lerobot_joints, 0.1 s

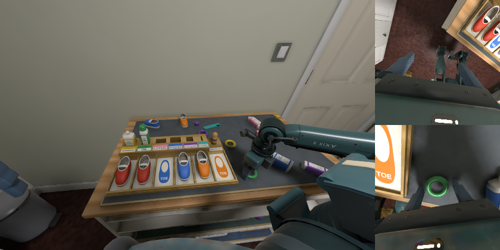R joints 98 101 -112 134 -101 81 24, 269 -388 22, 1 0 -100, 18 -98 1, 69. L joints 119 61 -88 123 118 -105 66, 329 237 252, 0 0 -100, 0 -100 0, 110. Torso joints 327. Base. Camera 109 -37 461, 73 -35 -58, -43 -90 0
{"right_j1.pos": 98.3, "right_j2.pos": 100.9, "right_j3.pos": -111.8, "right_j4.pos": 133.9, "right_j5.pos": -101.2, "right_j6.pos": 81.1, "right_j7.pos": 23.9, "right_grip.pos": 63, "left_j1.pos": 119.4, "left_j2.pos": 61.4, "left_j3.pos": -88.2, "left_j4.pos": 123.1, "left_j5.pos": 117.5, "left_j6.pos": -104.8, "left_j7.pos": 65.5, "left_grip.pos": 100, "t1.pos": 327.5, "forward.pos": 0.0, "left.pos": 0.0, "turn_left.pos": 0.0}

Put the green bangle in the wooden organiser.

{"right_j1.pos": 98.3, "right_j2.pos": 100.9, "right_j3.pos": -111.8, "right_j4.pos": 133.9, "right_j5.pos": -101.2, "right_j6.pos": 81.1, "right_j7.pos": 23.9, "right_grip.pos": 57, "left_j1.pos": 119.4, "left_j2.pos": 61.4, "left_j3.pos": -88.2, "left_j4.pos": 123.1, "left_j5.pos": 117.5, "left_j6.pos": -104.8, "left_j7.pos": 65.5, "left_grip.pos": 100, "t1.pos": 327.4, "forward.pos": -0.1, "left.pos": 0.0, "turn_left.pos": 0.0}
